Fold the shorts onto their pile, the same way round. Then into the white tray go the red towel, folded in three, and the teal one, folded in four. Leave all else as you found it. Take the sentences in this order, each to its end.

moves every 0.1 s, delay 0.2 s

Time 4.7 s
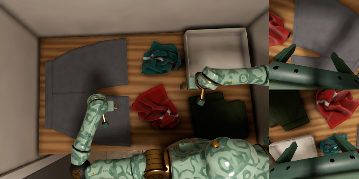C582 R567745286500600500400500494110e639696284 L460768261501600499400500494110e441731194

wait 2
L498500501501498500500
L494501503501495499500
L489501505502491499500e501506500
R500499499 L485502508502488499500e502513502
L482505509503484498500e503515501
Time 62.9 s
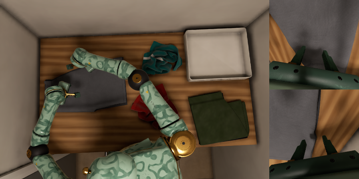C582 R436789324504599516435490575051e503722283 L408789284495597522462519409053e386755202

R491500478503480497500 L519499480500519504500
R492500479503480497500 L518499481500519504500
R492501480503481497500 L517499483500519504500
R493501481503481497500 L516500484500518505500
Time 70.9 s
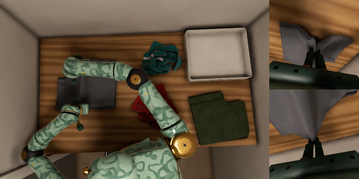C582 R429774324499592539400500498008e503710283 L430775267499596528400500498009e382749203

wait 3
R502497492 L501495499500501500500
R503493493500499500500 L501490500501502500500
R504486495500500500500 L502483502501502500500
R505482496499501499500 L502478503501502500500e506495511
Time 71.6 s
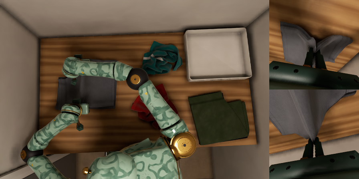C582 R429773324499592539400500498008e503709283 L430773267500596528400500499009e382747203

R506478497499501499500 L502475504501503500500
R507477496499501500500 L502474505501504500500
R508476497500501500500 L502473506501504500500
R509478497500501499500 L503473506501503500500
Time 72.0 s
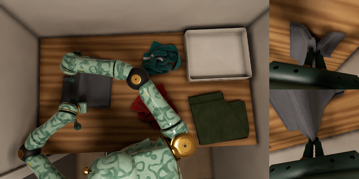C582 R431764327501592538400500503008e504704282 L430765269501596529400500503009e382740206

R510480496499500498500 L503474506501503500500
R511482495499500499500 L502476507501504500500e509497512
R512483496499501499500 L502477508502505500500
R512484496500503500500 L503478508502505500500
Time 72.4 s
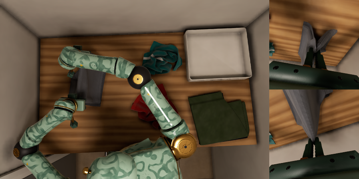C582 R434753330503593538400500508008e506698282 L430754273502595530400499508009e382732210

R512485496500504500500 L503479508502507501500
R514486496500505501500 L503479509502508502500
R516486497500506501500 L504480510502509502500
R517486497500506501500 L505480510502509502500
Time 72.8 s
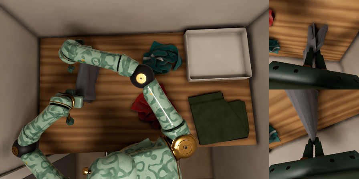C582 R439745333505593537401498517007e509694282 L431746277504595532401499517009e384727213

R518487497500505501500 L505480511503508502500
R519487497501505501500 L505481511503508502500
R521488498501506501500 L506481512503509503500
R522488500500507501500 L507482513502509502500
